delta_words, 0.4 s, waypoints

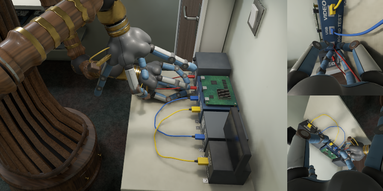R 4 482 547, 35 93 -7, 6 5 100, 60, tips 0 -40 171, 146 0 157, 0 40 171, -146 0 158. L 156 635 710, 96 28 -8, -25 68 -69, 23, tips 0 21 179, 21 0 179, 0 -21 179, -21 0 179. Camera 679, 0 69 72, 100 0 0

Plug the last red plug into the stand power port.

R right 1 tipaway 0 close 1t500500500i500500500m500500500r500500500 L left 2 up 4 ccw 1 open 2t500501500i501500501m500499500r499500500
